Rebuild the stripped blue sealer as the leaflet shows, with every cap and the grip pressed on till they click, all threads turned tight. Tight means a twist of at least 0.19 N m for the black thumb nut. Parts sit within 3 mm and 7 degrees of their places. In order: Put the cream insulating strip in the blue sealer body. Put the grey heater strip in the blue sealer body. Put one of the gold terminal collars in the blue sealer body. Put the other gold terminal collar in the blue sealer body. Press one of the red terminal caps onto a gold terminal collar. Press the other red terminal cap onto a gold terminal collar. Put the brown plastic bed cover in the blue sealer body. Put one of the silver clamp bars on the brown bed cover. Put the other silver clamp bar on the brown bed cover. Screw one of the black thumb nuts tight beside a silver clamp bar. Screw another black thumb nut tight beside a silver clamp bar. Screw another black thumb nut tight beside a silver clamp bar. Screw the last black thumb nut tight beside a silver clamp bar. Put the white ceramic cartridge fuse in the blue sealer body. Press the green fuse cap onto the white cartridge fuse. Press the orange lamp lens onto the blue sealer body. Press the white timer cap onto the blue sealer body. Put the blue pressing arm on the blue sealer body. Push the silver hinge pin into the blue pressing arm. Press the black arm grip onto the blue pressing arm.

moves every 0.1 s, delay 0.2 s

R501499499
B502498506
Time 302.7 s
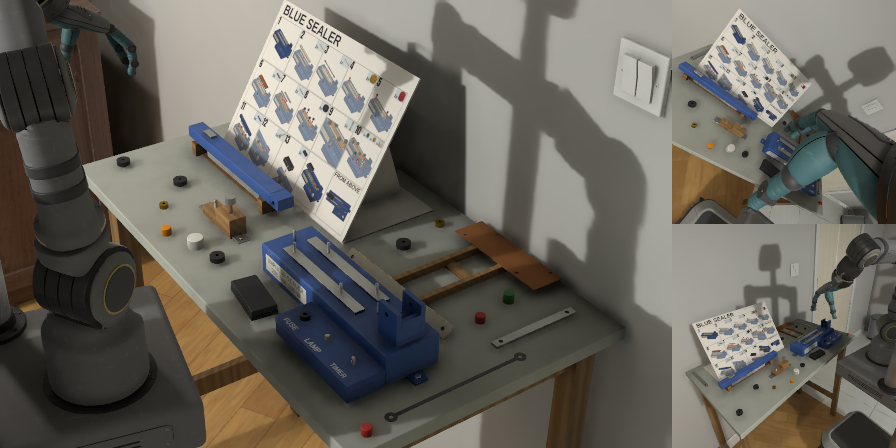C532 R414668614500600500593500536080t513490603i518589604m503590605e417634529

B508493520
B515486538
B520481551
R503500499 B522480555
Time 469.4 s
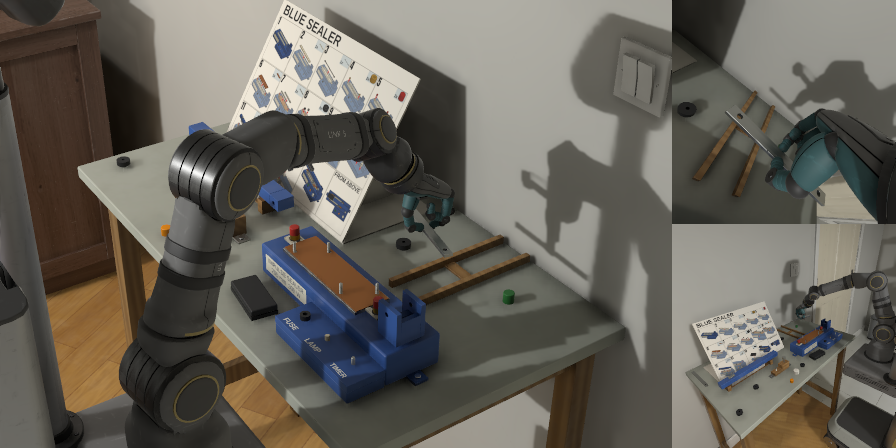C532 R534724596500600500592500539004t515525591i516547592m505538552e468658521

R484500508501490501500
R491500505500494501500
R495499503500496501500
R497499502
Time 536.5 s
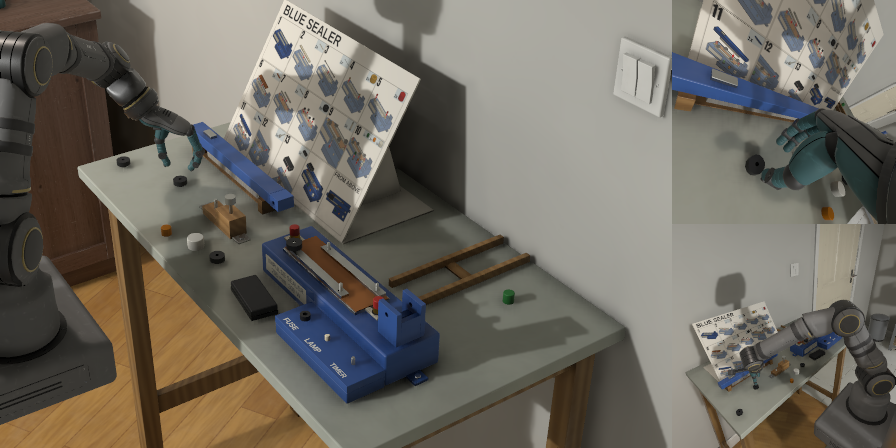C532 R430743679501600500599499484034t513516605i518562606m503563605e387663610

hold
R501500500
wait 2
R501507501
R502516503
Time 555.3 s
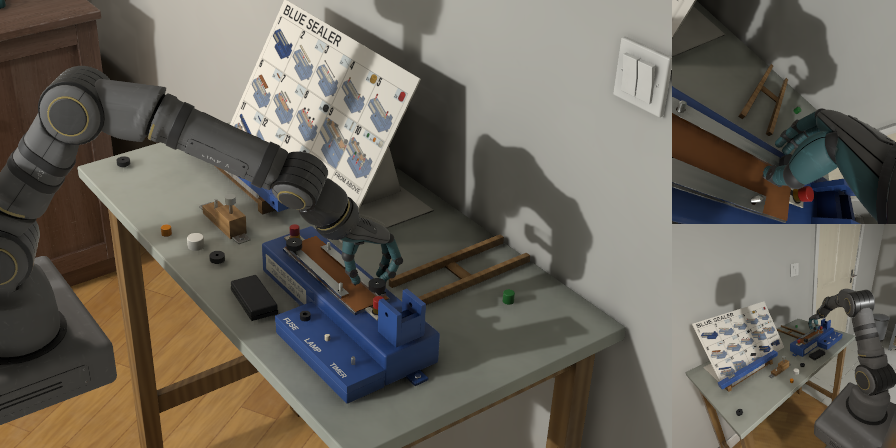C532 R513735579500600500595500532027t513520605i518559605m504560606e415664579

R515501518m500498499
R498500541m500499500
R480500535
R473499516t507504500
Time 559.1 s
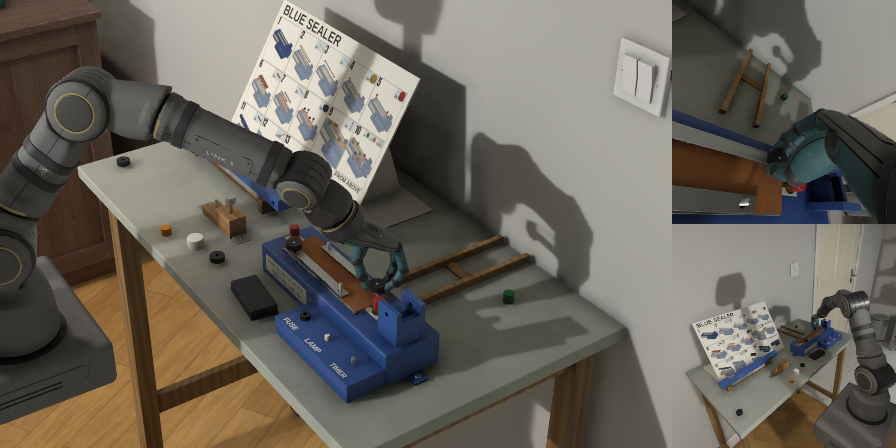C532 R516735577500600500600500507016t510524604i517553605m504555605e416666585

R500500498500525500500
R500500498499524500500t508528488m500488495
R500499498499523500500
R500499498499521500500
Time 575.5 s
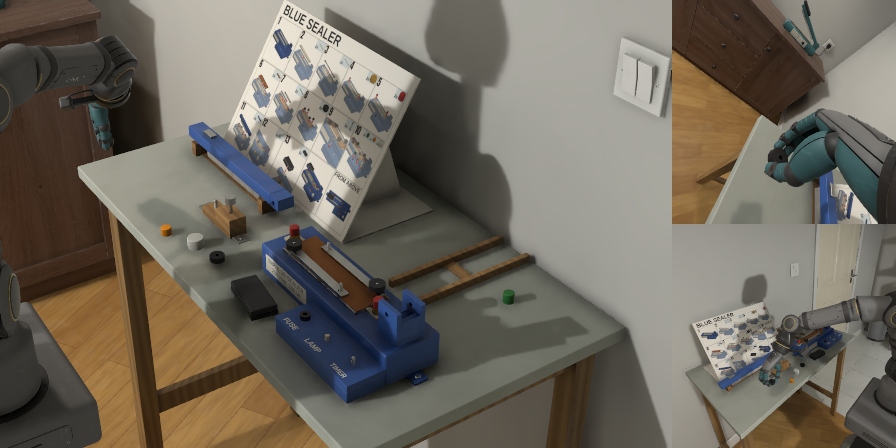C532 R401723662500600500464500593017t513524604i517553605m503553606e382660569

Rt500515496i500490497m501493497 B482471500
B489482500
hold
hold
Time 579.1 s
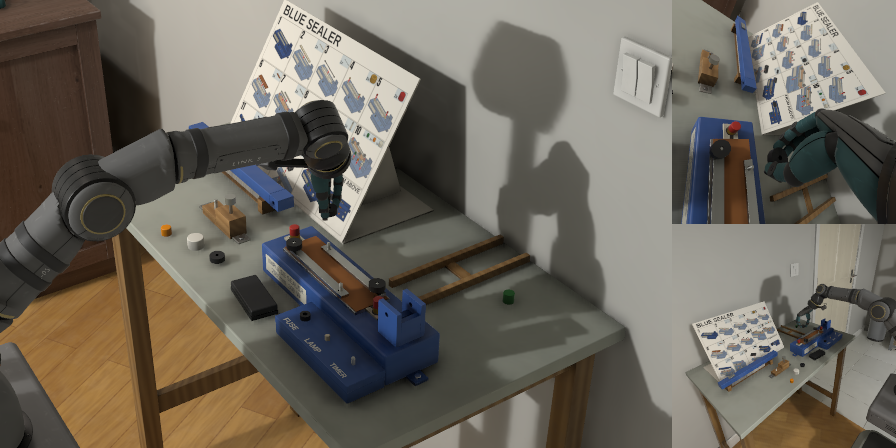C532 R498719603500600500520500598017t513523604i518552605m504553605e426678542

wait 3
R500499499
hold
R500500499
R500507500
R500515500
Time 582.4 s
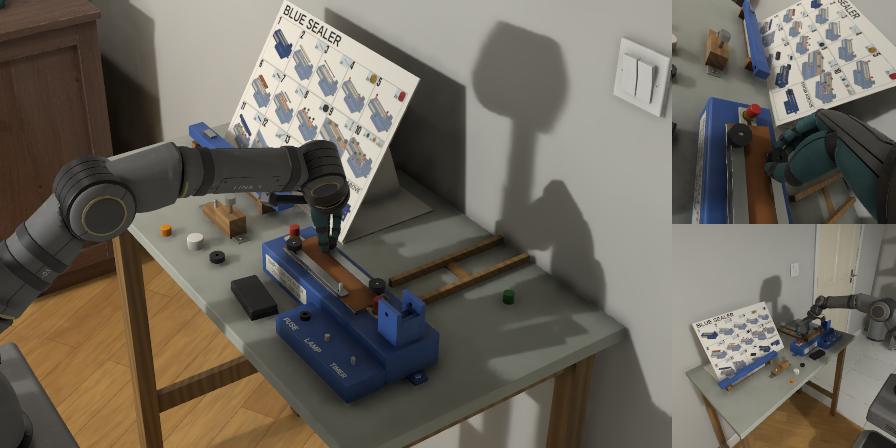C532 R498734603500600500520500598017t513523604i518552605m504553605e426678541

R501500499t501512497i500493498m500495498
R502498499t500504499i500498499m500498499
Rt500499500i500501500m500501500
Rt500499500i500501500m500501500
Rt500499500i500502500m500502500
Rt500498500i500502500m500502500
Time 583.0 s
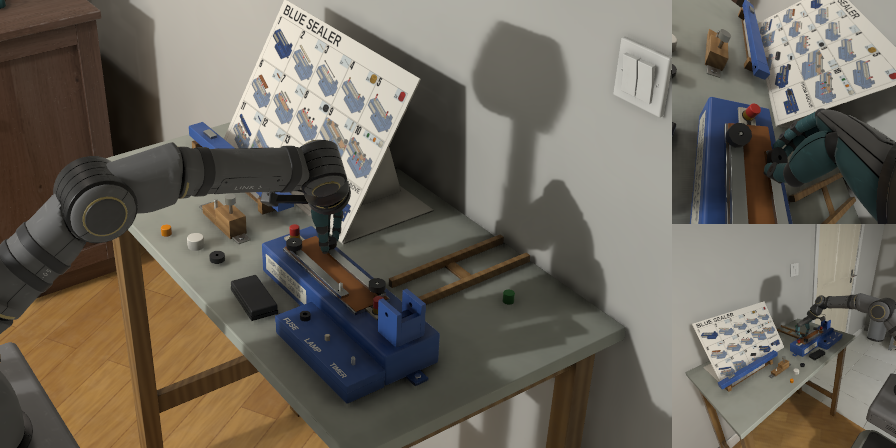C532 R498734603500600500520500598020t513521605i518554605m504554605e427678542

Rt500497500i499502500m500503500
hold
R497500500t499500500i500502500m500502500
R490500502t500501500i500502500
R484499500
R482499494t500501500
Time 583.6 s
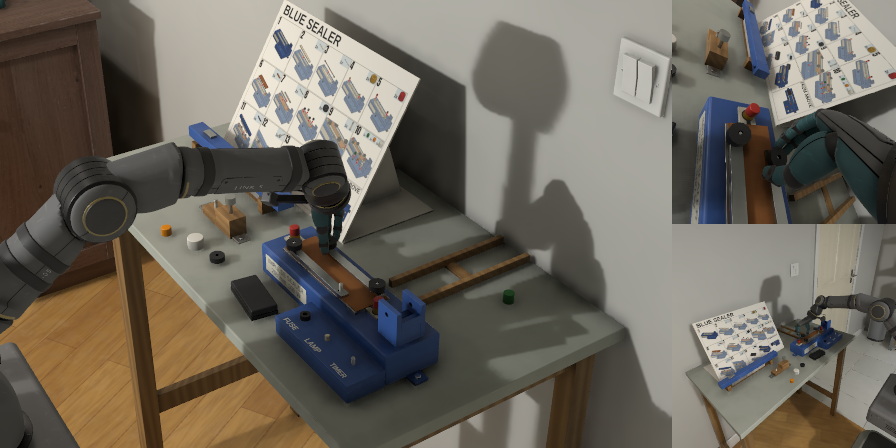C532 R497734603500600500520500598026t513519605i518557605m503558605e426678541

R497499488
R526500485
R540500493
R536501507m499495498
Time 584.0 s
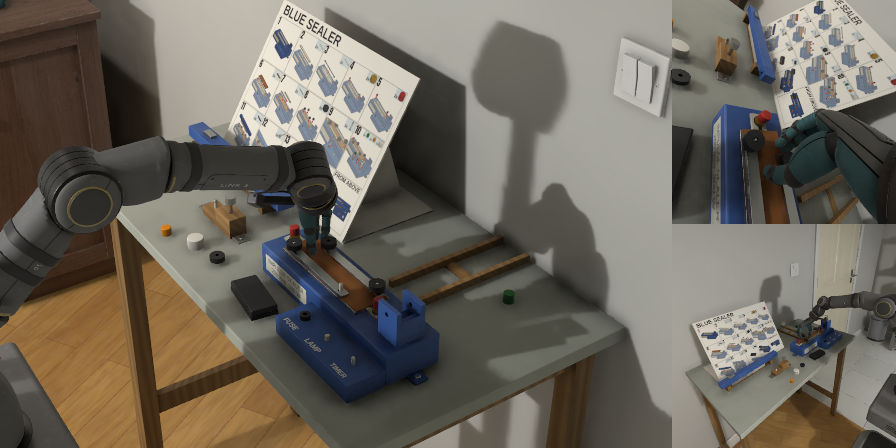C532 R494734602500600500519500598027t513520605i518558605m504562606e423674540

R509501518
R474500523m500499500
R459500510
R464499491
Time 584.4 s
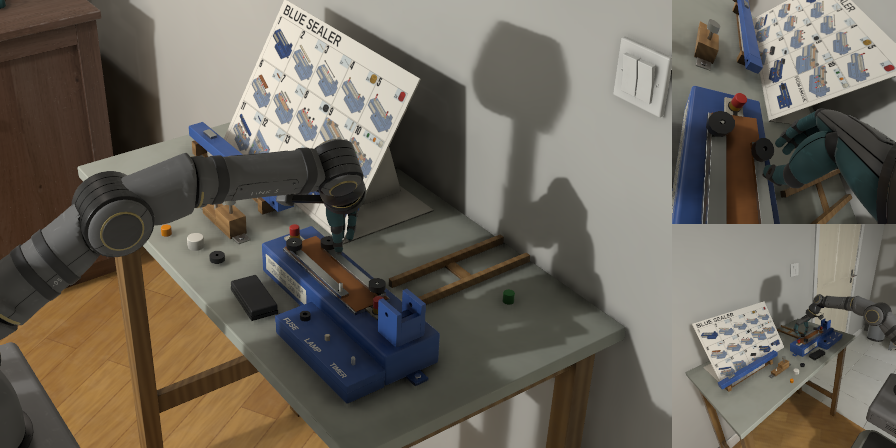C532 R502734604499600500520500598026t513520605i518559605m503558605e431685543

R490499480t507507500
R527500476t502503500
R541500490
R537502506
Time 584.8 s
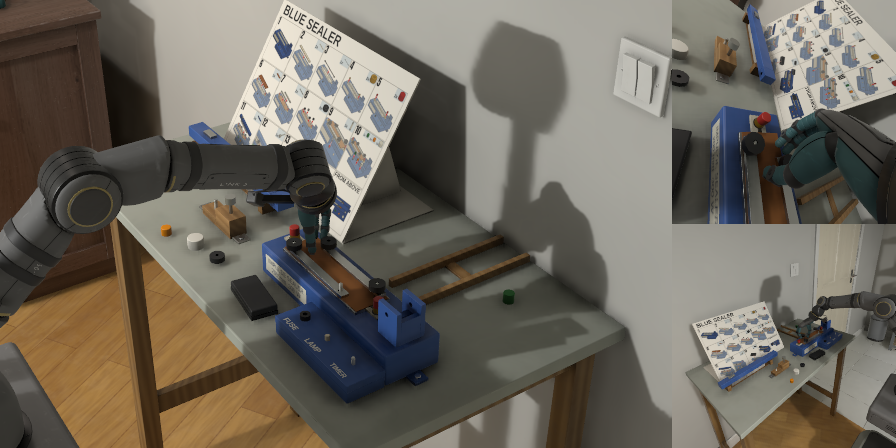C532 R495734602500600500519500598028t513520605i518558605m504562606e424675540

R509501518
R474500522
R459499510
R463499491
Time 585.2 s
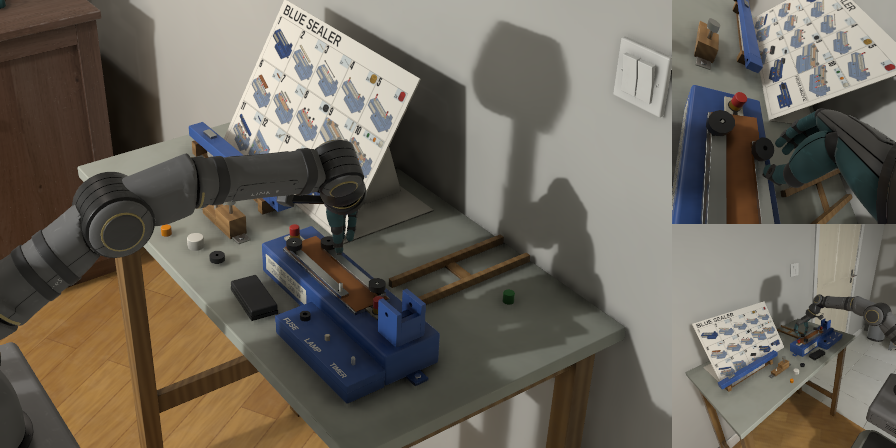C532 R502734604499600500520500598026t513520605i518559605m503558605e431685543

R489499481t507507500
R526500477t502503500
R541500489
R537501506
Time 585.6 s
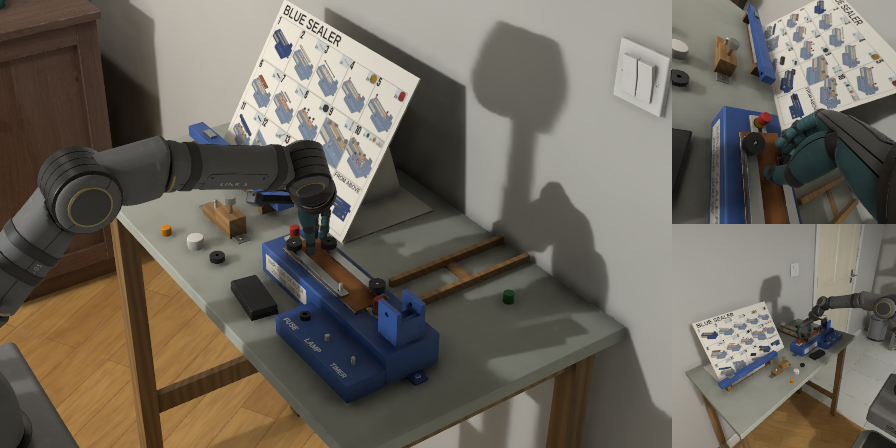C532 R493734602500600500520500598026t513520605i518558605m504560606e423674540

R510501518
R474500522
R459499510
R463499490
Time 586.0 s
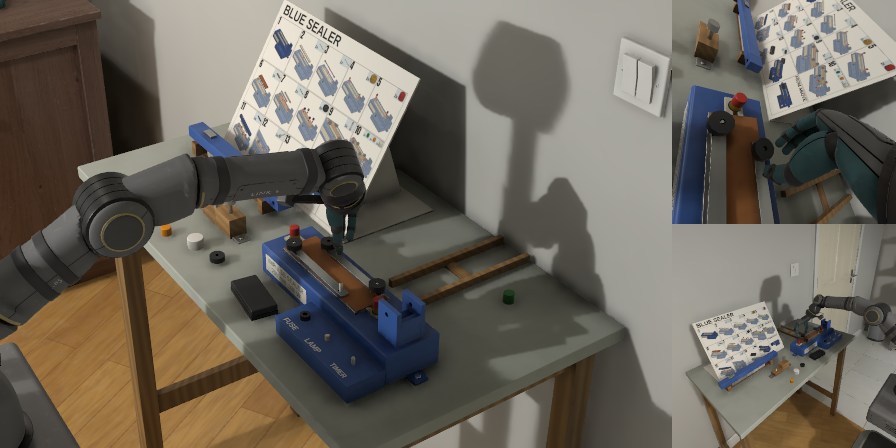C532 R502734604499600500520500598026t513520605i518559605m503558605e431685543

R489500481t508506499
R526500477t503503499
R542500490t500501500
R537501506t499500500
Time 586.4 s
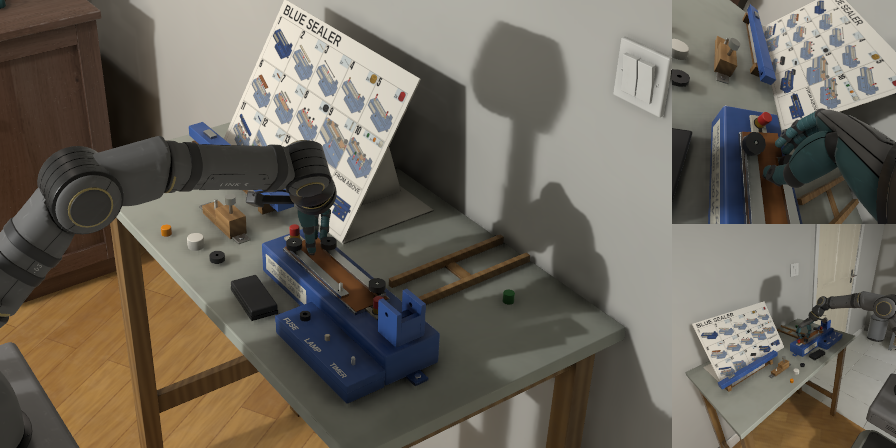C532 R495734602500600500519500598027t514520604i518558605m504562606e425675539

R509501517
R474500522
R459499510
R464499491
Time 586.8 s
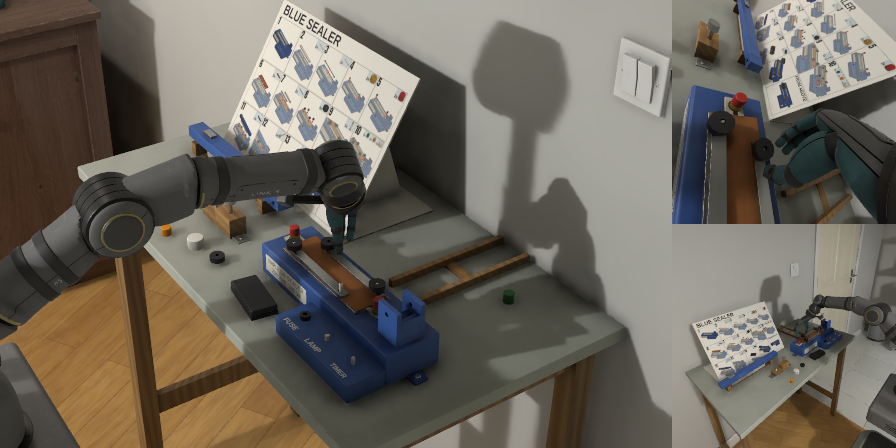C532 R502734604499600500520500598025t513520604i518559605m503558605e431685543

R489499481t508506500
R526500477t503503500
R542501489t501501500
R537502506
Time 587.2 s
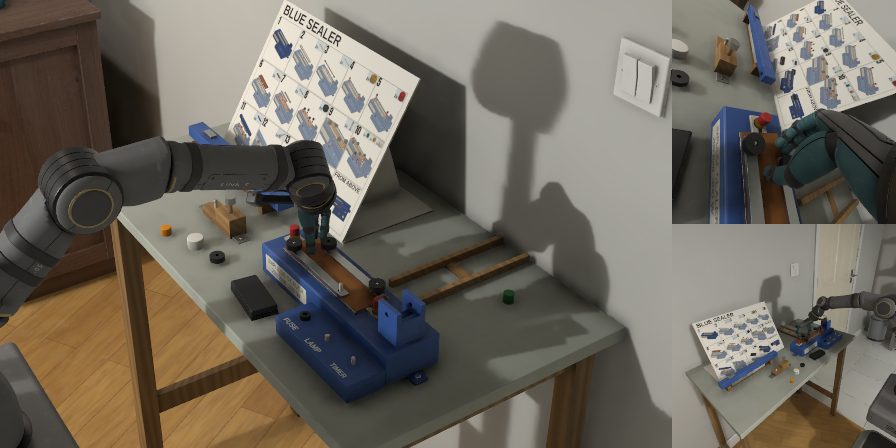C532 R495734602500600500519500598028t513520605i518558605m504562606e425675539

R509501517t499500500
R474500523e482483509
R459499510
R464499491t503502500
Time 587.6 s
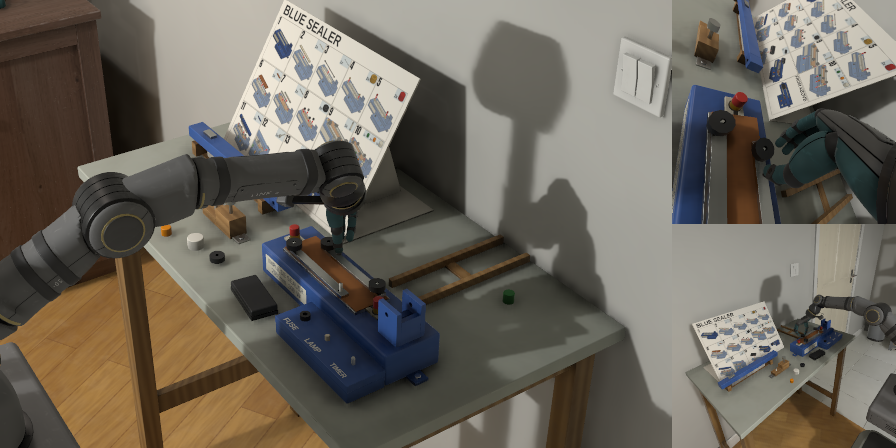C532 R501735605500600500520500598027t510518605i518559605m503558605e429683543

R490499480t508507500
R526500476t503503500
R541500489t501501500
R537501506
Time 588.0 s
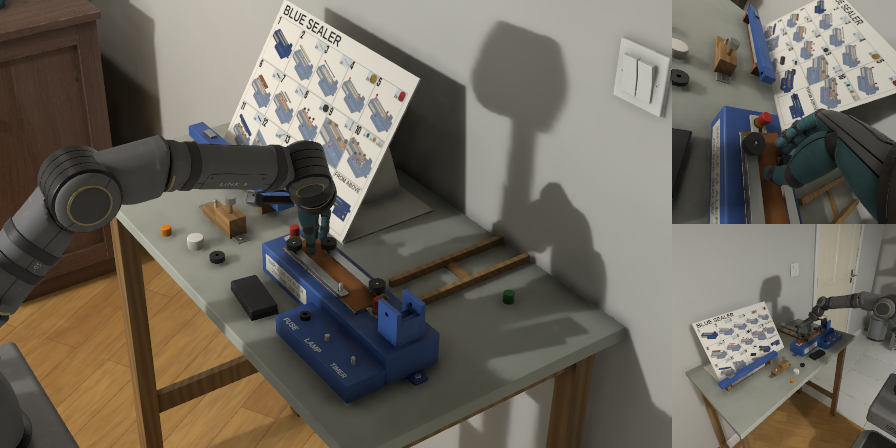C532 R494734602500600500520500598027t513520605i518558605m504560606e423674540

R510501518
R474500523
R459499510
R463499491
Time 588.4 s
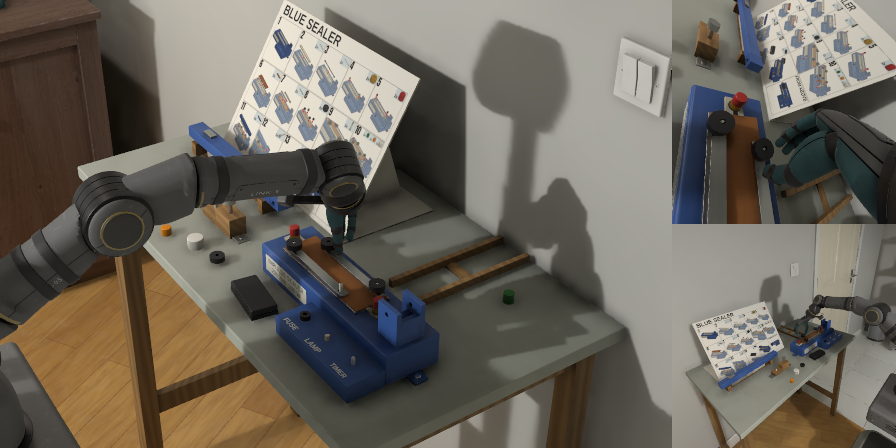C532 R502735604499600500520500598026t513520605i518559605m503558605e431685543

R489499480t507507500
R526500477
R542501489t500501500
R537502506
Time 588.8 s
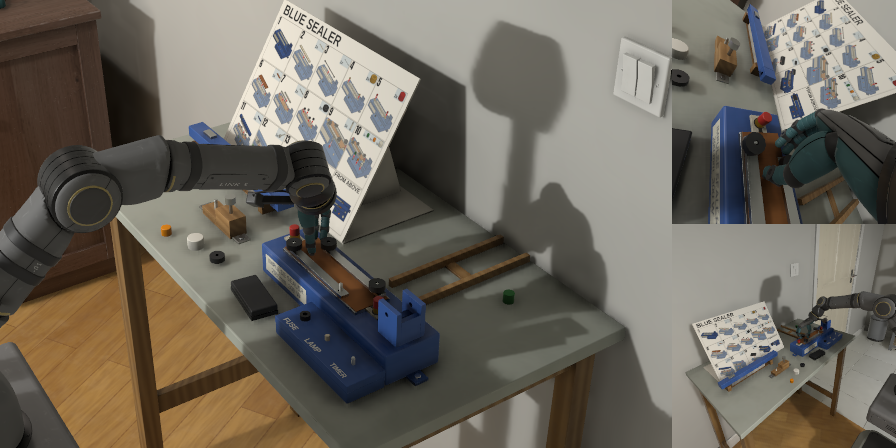C532 R495734602500600500519500598027t513520605i518558605m504562606e424675540

R509501518
R474499523
R461499516
R467499509
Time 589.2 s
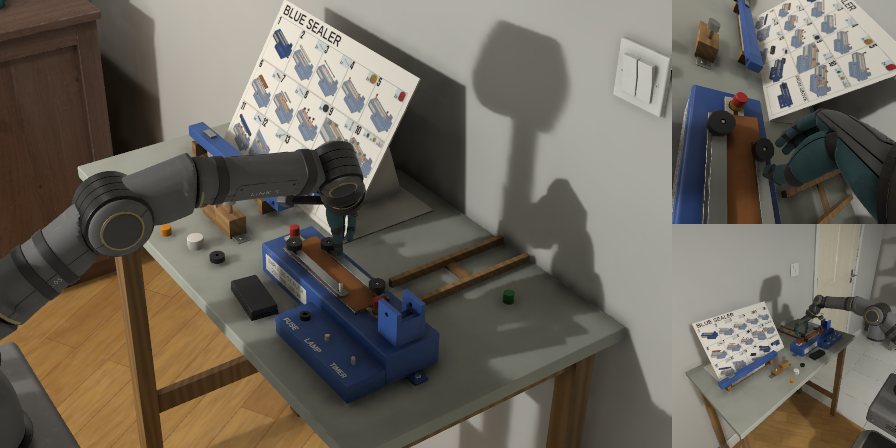C532 R502735604499600500520500598026t513520605i518559605m503558605e431685543

Rt508508500
Rt504506499
Rt501502500
hold
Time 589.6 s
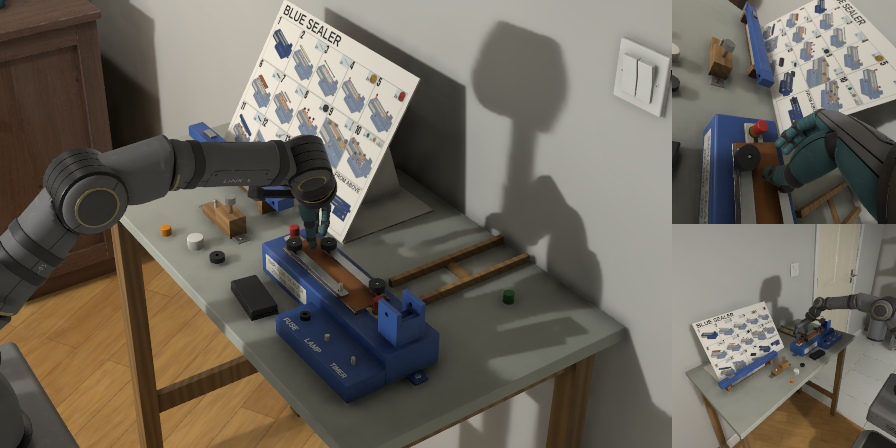C532 R493735607500600500520500598026t513520605i518558605m503558605e424676542

R500500497t499499500
R498500487
R499499477
R519499474
R539499481
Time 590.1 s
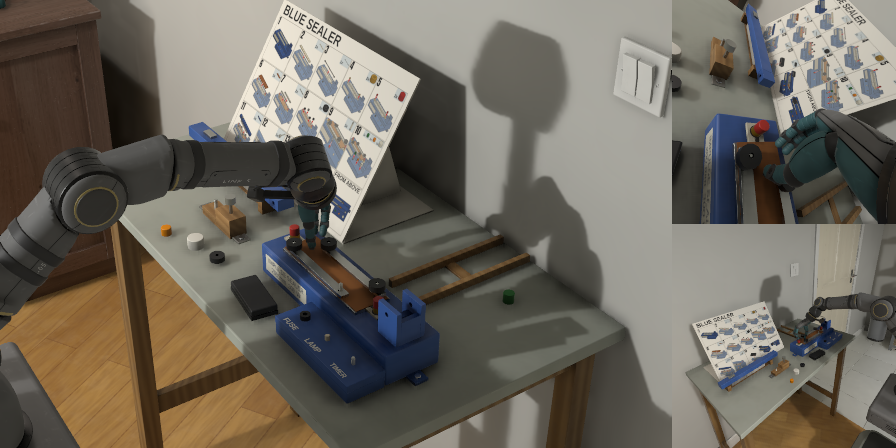C532 R493735606500600500520500598025t513520605i518558605m503558605e423675542

R541501498
R526501513
R491500522
R463499519
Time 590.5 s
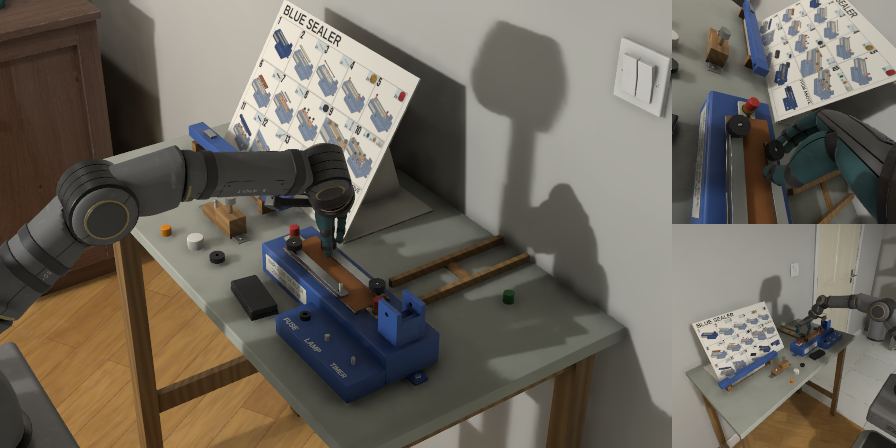C532 R503734601500600500520500598027t512520605i518560606m504559606e431684542

R460499500
R473499485t507504500
R509500477t506506500
R537500481t502502500
